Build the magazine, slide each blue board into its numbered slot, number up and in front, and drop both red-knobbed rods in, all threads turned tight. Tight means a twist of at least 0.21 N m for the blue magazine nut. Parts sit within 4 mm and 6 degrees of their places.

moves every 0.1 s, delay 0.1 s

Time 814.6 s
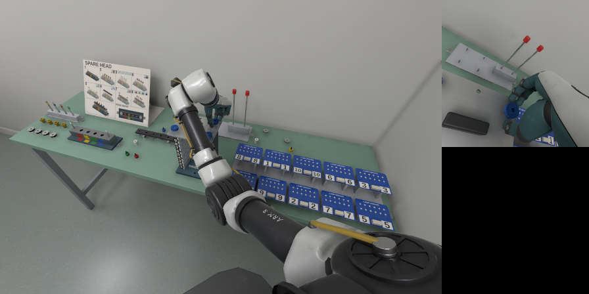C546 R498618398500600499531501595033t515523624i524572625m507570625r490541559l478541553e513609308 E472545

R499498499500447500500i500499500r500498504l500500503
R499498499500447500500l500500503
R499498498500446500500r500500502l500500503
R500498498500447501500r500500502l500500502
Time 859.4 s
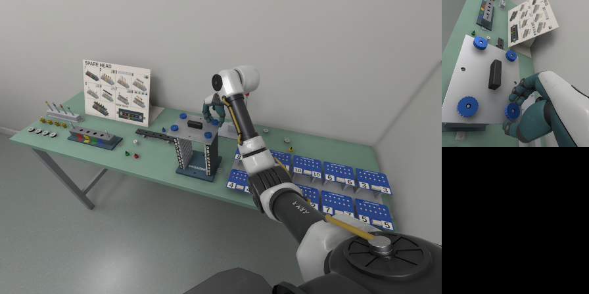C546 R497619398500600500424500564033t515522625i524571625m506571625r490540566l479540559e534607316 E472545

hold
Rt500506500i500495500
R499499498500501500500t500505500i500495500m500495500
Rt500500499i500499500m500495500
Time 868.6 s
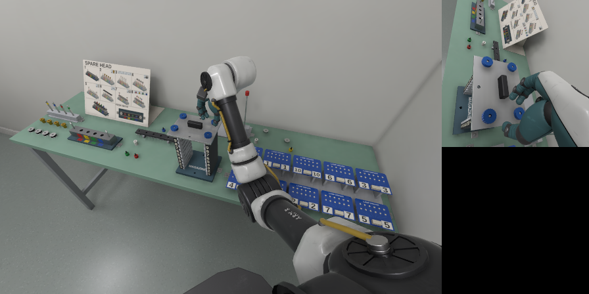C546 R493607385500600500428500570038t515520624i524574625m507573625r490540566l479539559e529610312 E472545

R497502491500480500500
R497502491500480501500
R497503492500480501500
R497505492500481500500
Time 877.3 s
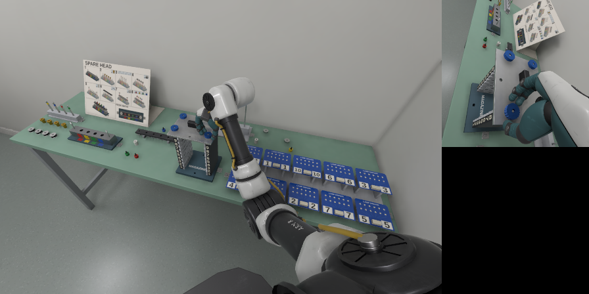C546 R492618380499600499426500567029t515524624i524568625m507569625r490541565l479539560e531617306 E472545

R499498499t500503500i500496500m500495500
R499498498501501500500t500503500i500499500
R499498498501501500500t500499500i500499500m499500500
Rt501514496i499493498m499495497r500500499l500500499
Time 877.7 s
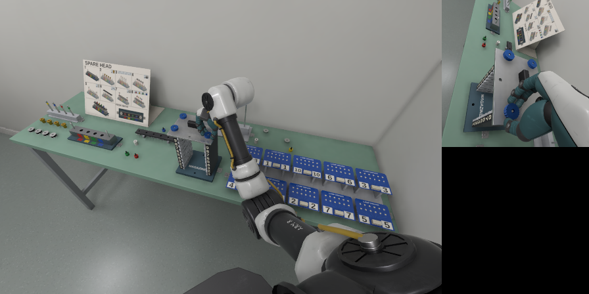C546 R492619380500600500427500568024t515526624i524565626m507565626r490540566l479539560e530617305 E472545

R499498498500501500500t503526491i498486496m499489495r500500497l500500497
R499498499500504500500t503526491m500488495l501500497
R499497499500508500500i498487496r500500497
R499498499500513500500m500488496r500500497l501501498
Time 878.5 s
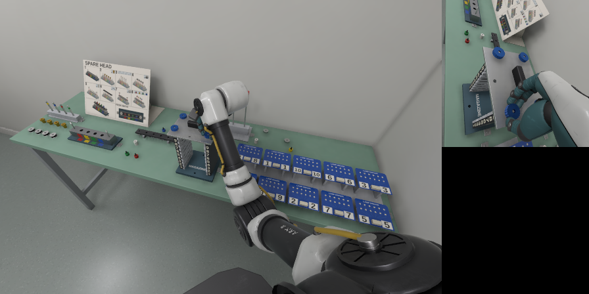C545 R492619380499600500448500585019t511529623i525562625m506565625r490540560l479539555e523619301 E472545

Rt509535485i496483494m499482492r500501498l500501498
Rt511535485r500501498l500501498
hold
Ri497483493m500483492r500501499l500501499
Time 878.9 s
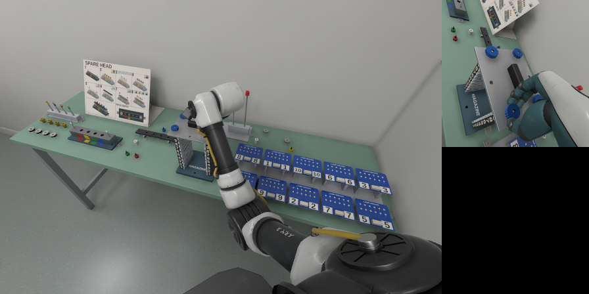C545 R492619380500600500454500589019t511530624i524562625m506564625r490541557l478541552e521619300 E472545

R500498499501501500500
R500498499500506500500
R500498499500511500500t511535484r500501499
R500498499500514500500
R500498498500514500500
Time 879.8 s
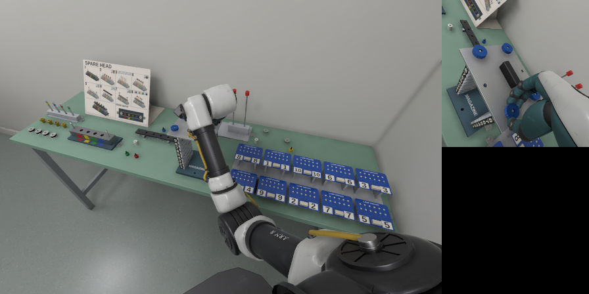C546 R492619380500600500473500596018t510530623i525562625m507564625r490542556l478541551e516619298 E472545

Rt516535484m498483492
Rt509519494i498490497m499491496
Rt499500500i501500500m501500500r501500500
Rt500498500i501502500m501502500
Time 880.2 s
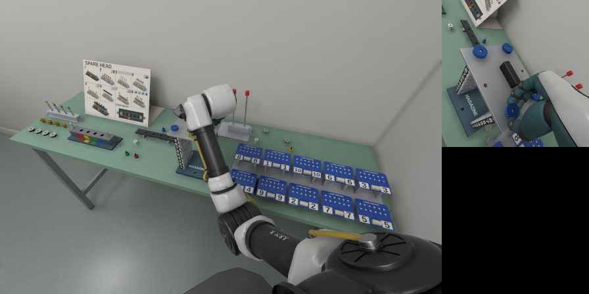C546 R492619380500600500473500596019t510530623i525563625m506564625r490543556l478541551e516619298 E472545

Rt500496500i500504500m501504500
Rt501496500i500504500m500504500
hold
Rt502498500i500502500m499500500r500498502l500499501
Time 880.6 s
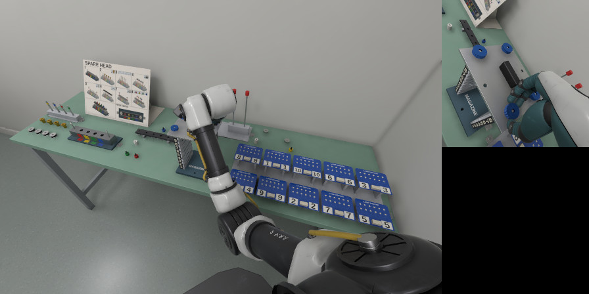C546 R492618380500600500473500596027t509526623i525567625m507568625r491543556l478541551e516619298 E472545

Rt504500501i499501500m500499500r499499504l501497503
R500495499m500499500r499499504l501498505
R500490499t503501501i499500500r500499503
R500482499t502501500i499500500r500497504
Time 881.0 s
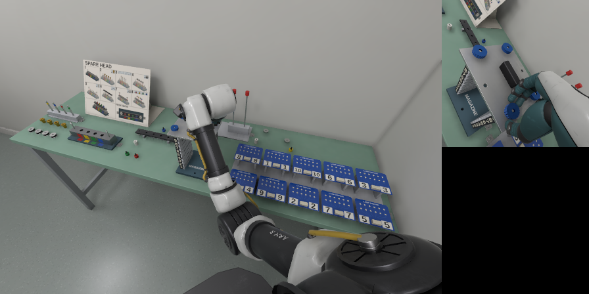C546 R492618380500600500474500596028t513525624i525568625m507568625r490542560l479539555e515618298 E472545

R500476499r500498504l500500502
R505477499500501500500t501500500r500499503
R513484499501504500500l500500502
R525494499501508500500r500501502
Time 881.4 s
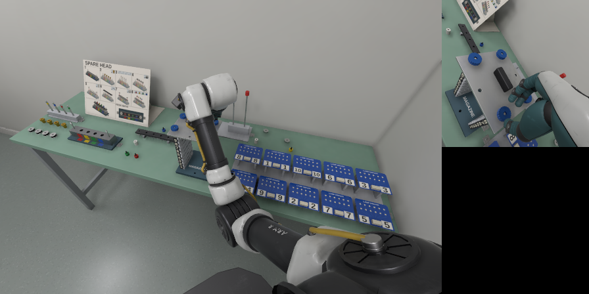C546 R493610380500600500474500597028t514526624i524568625m507568625r490539564l478539557e516615302 E472545

R537504498501512500500l501500502
R545513497501514500500
R549519497501515500500
R550523497502516500500
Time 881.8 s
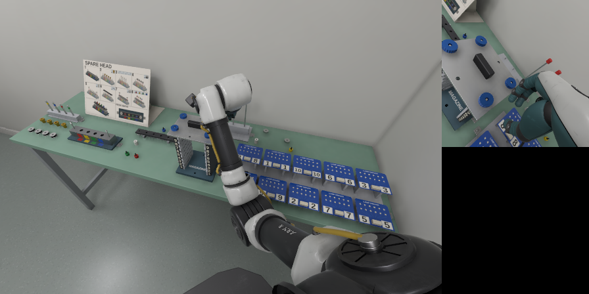C546 R508613380500600501491499600028t515525624i524568625m507568625r490540566l479539560e530621301 E472545

R549525497502515500500
R548528497501514500500
R546529497501513500500
R545531497501512499500
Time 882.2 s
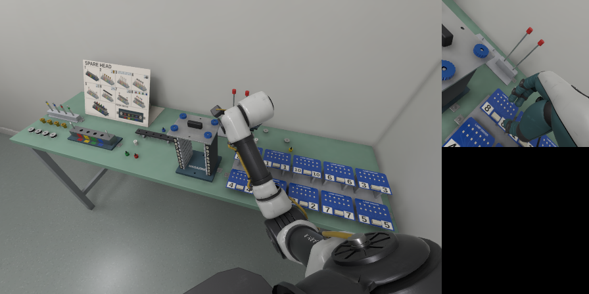C546 R528624380500600503511497599028t515525624i524568625m507568625r490540566l479539560e553624294 E472545

R544531497501510499500
R544534497501509500500
R543535498501507500500
R538534498501505500500
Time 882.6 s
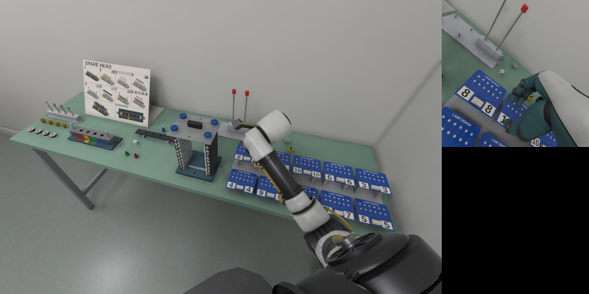C546 R546638379501600504525496597028t515525624i524568625m507568625r490540566l479539560e576621286 E472545

R533532499501503500500
R525526499500502500500
R517518499
R509509500
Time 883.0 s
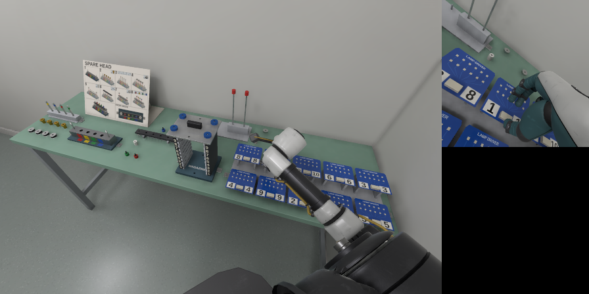C545 R558650379501600505528495596028t515525624i524568625m507568625r490540566l479539560e586616282 E472545

hold
hold
hold
hold
hold
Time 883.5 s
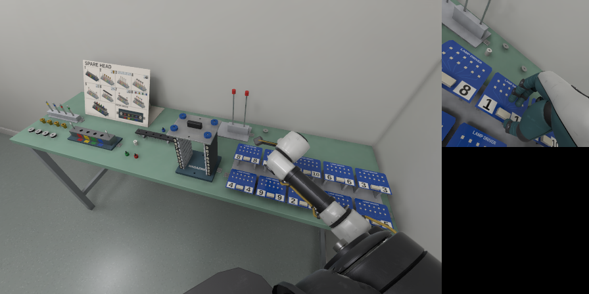C545 R560652379501600505529495596028t515525624i524568625m507568625r490540566l479539560e587616281 E472545

R498499500
R498499501
hold
hold
hold
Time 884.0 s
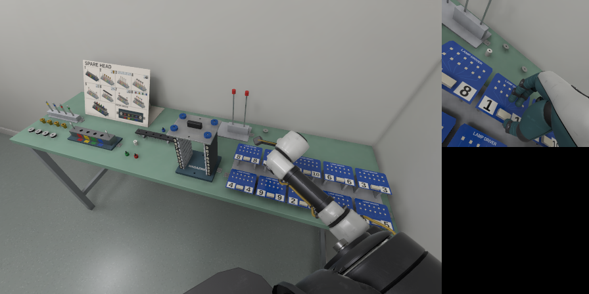C545 R560652380501600505528495596028t515525624i524568625m507568625r490540566l479539560e587616281 E472545

R499502499
R499506499
R499511499
R500514500501500499500
R500514500
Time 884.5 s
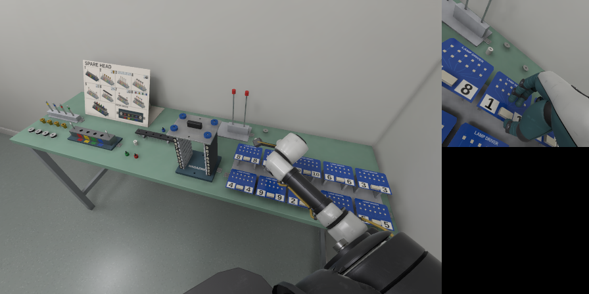C545 R560655380501600505528495596028t515525624i524568625m507568625r490540566l479539560e584619280 E472545

R499510500
R499504499
hold
hold
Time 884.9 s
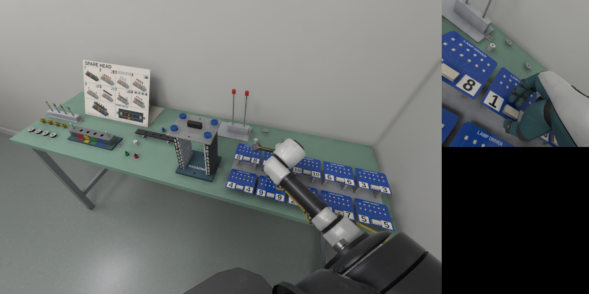C545 R560659380502600506529494596028t515525624i524568625m507568625r490540566l479539560e583620279 E472545

hold
Rt500505500i500495500m500495500
hold
Rt500505500i500495500
Rt500504500i500494500m500495500
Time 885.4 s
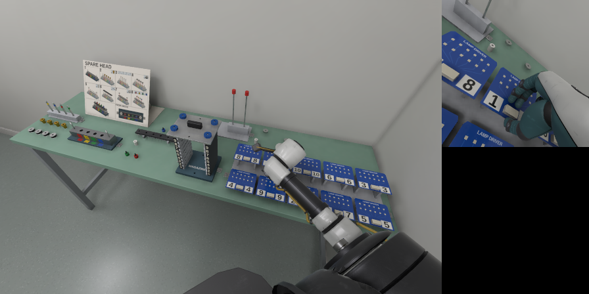C545 R560659380502600506529494596020t515529624i524565626m507564625r490540566l479539560e583620279 E472545

Rt500504500i500494500m500495500
Rt500505500i500494500m500495500
Rt500505500i500493499m500495500
Rt501500500i499493500m499500500
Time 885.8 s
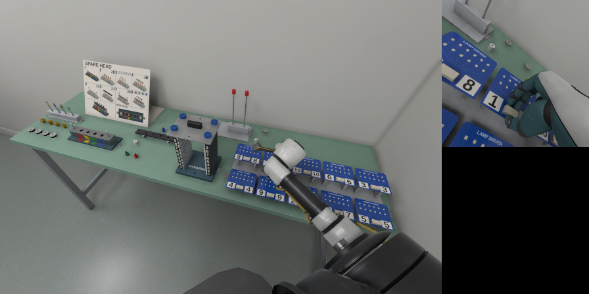C545 R560659380502600506529494596012t515532625i524560626m507559625r490540566l479539560e583620279 E472545

Rt500502499i499497499m500499499
Rt501508498i499497499m499497499r500500499l500500499
Rt501515496i499495498m500494498r500500497l500500498
R499501499t502518494i499493497m499493497l500500497
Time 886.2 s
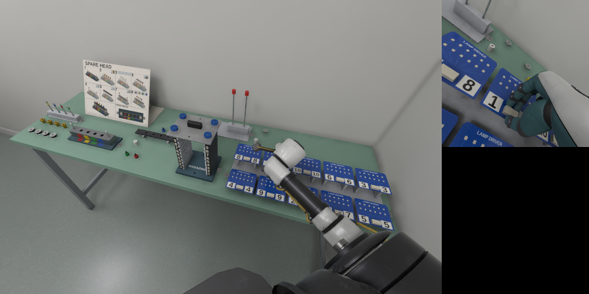C545 R560659380502600506528494596011t515533625i524558626m506558625r490540566l479539559e583620279 E472545

R499498499t502516495r500500497
R499493499t502516495i498492497m500492497r500500497l501501497
R499484499m500492497r500500497
R498474497r500500497l501501498
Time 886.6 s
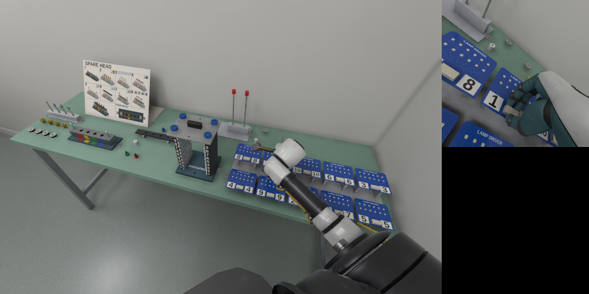C545 R560657380502600505529494596009t515534624i524558626m506558625r490540562l479540556e584619280 E472545

R494469492r500500497l500500498
R488469485
R479475476r500501497l500500498
R471483468
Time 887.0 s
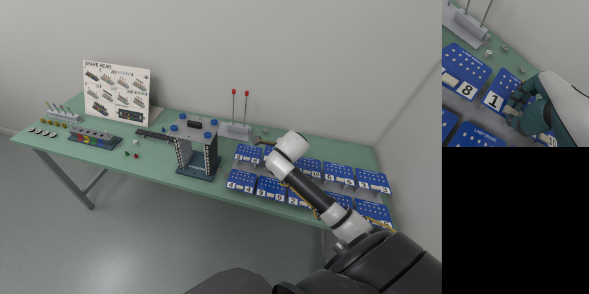C546 R557646376502600506529494596009t515534625i524558626m506558626r490540559l479540553e588616280 E472545

R467491464
R469497465r499501499l500501499
R475500471
R483501480
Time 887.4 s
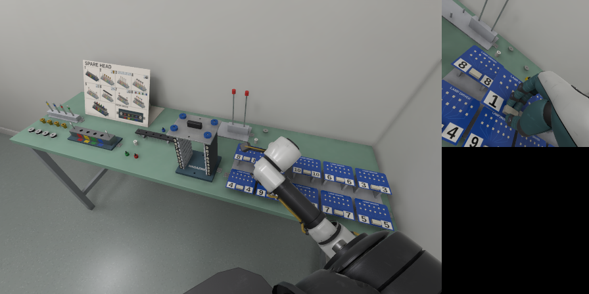C545 R545644362502600506529494596009t515534625i524558626m506558626r490541557l479541552e576627271 E472545

R491500489t501516495r500502499l500501499
R496499496
hold
hold
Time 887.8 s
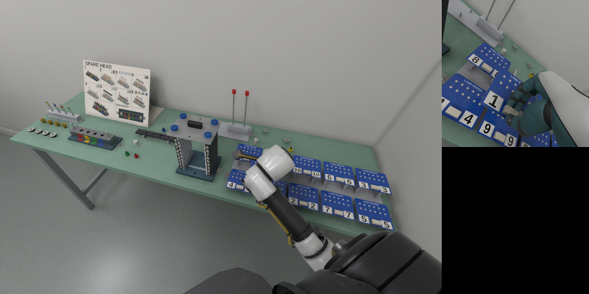C545 R543644358502600505529494596009t515534625i524558626m506558626r490543556l478542551e572629269 E472545

B500503500
B501512500
B503525500
B505538500
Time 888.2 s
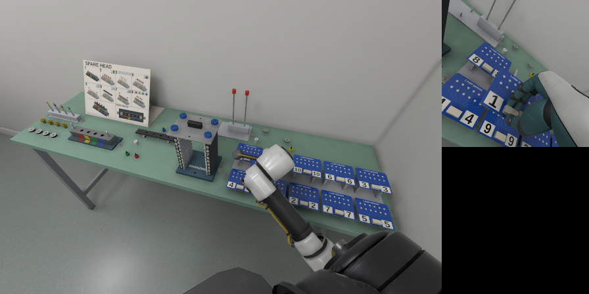C546 R541644358501600505528495596009t514534625i524558626m506558626r490543556l478542551e568629267 E472545

B506549500
R494498499 B507557500
B508562499
B508564499
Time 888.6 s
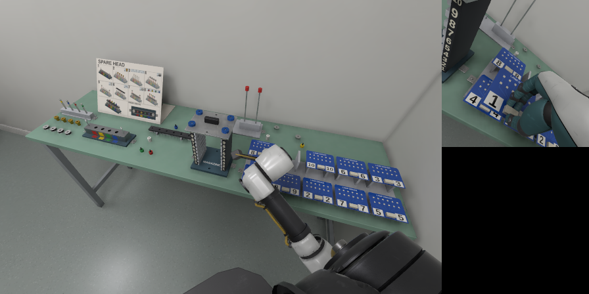C545 R541644358502600505529494596009t514534625i524558626m506558626r490543556l478542551e567630267 E472545

B507564500
B507560500
B507553500
Rt501515495m499491496 B506545500
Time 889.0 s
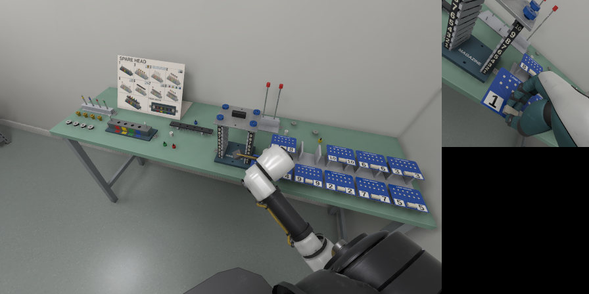C545 R543644359502600505529494596009t514534625i524558626m506558626r490543556l478542551e570629268 E472545

B504533500
B502521500
hold
hold
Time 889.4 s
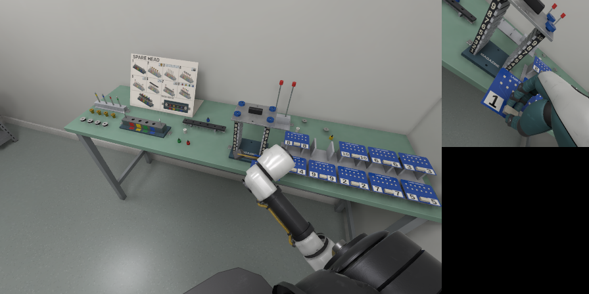C545 R544644359502600505529494596009t514534625i524558626m506558626r490543556l478542551e575629269 E472545

hold
hold
hold
hold
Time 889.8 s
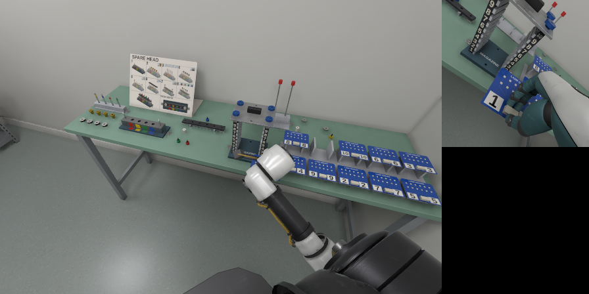C546 R542644358502600505528495596009t514534625i524558626m506558626r490543556l478542551e571629268 E472545

hold
hold
hold
R497502502
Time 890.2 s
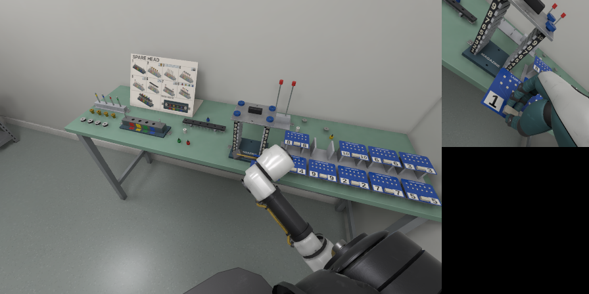C545 R542644358502600505529494596009t514534625i524558626m506558626r490543556l478542551e572629269 E472545

R492507504
R485515508
R480523512
R475532516
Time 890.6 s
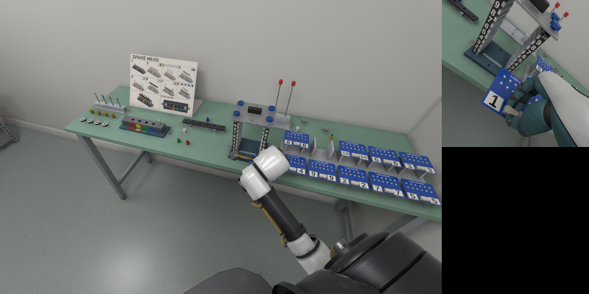C545 R539648361502600505529495596009t514534625i524558626m506558626r490543556l478542551e562633268 E472545

R472536518
R471536519500500500500i499493498m500491495
R474533520
R482526520
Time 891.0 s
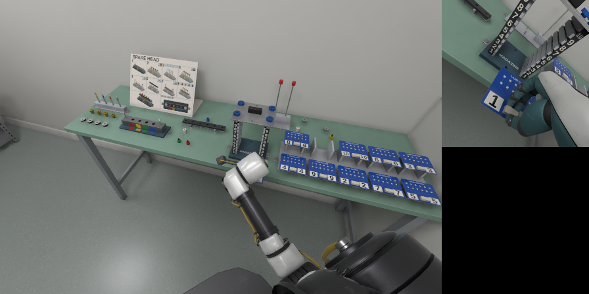C545 R528663368502600504529495596009t514534625i524558626m506558625r490543556l478542551e546635270 E472545

R491517520
R499507522
R504501523
R506498520
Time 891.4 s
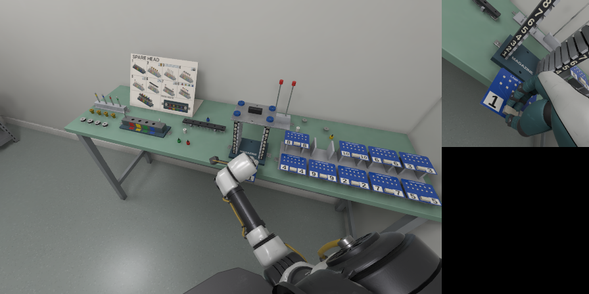C545 R525670377502600505529495596009t514534625i524558626m507558625r490543556l478542551e543633276 E472545

R504497514
R502497507
hold
hold
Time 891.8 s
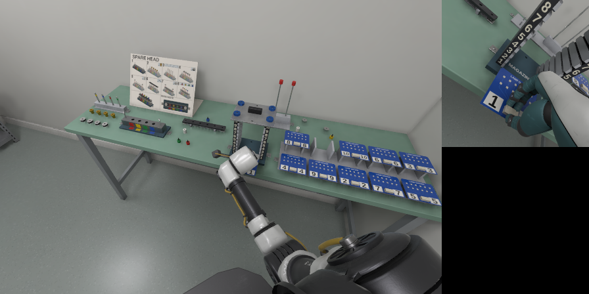C546 R527669382502600505529495596009t514534625i524558626m507558625r490543556l478542551e543632280 E472545

hold
hold
hold
R500499498
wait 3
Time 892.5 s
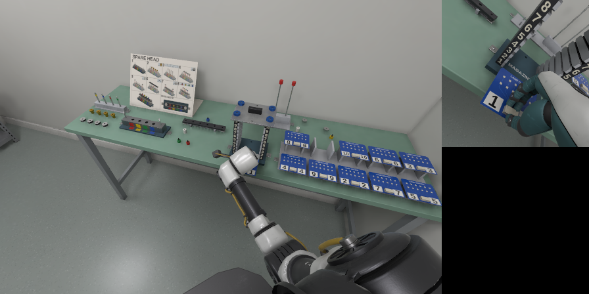C545 R527670382502600505529495596009t514534625i524558626m507558625r490543556l478542551e544632280 E472545

R500498502501500501500
R501498506
R502498509501500501500
R503497511
R504498513
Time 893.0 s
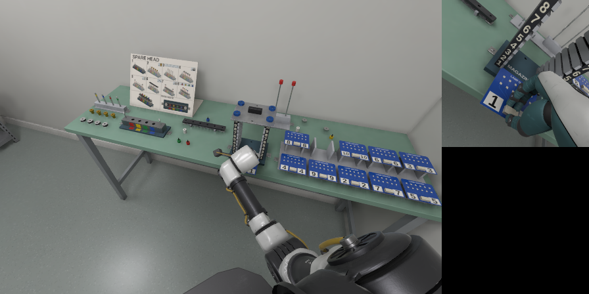C545 R528670385500600506529494596009t514534625i524558626m507558625r490543556l478542551e544631282 E472545

R505498516501500500500
R505500518502500500500
R505499520503500499500
R505500518503500499500
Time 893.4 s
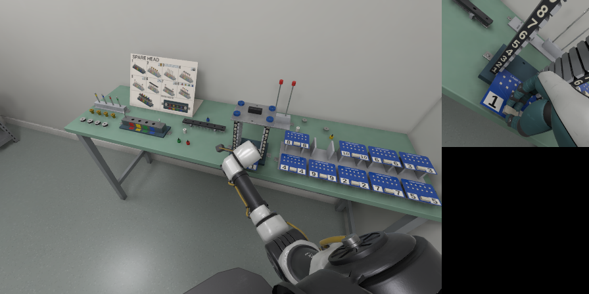C546 R530670391500600507529493596009t514534625i524558626m507558625r490543556l478542551e544629288 E472545

R504499513
R502499506
hold
R500498499
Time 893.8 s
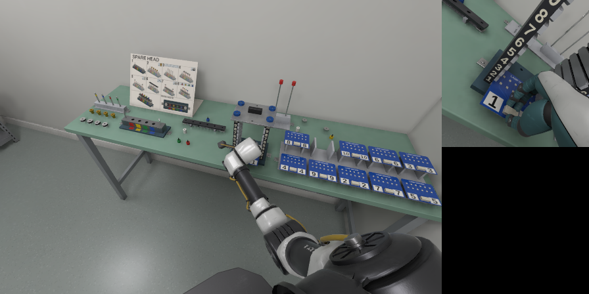C546 R531670396501600509529491595009t514534625i524558626m507558625r490543556l478542551e544628290 E472545

hold
hold
R499498499505500498500t501508498i500497499m499496498
R499497499509500496500t500501500i500499500m500499500
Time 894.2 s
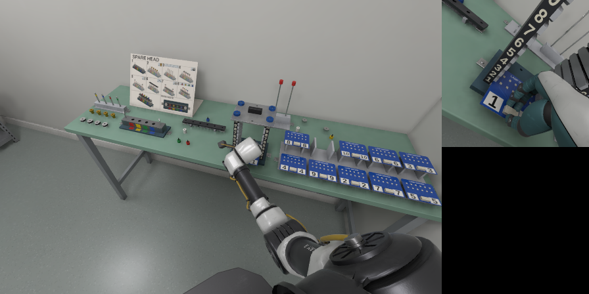C546 R531670397502599511528489595009t514534625i524558626m506558625r490543556l478542551e544628290 E472545

R500497500513500495500t500498500i500502500m500502500
R501495502516501494500t500496500i500504500m500504500
R503495506518501494500t500495499i500507499m500506499r500499502l500499501
R503495510518500494500i500505500m500505500r500497503l501497503
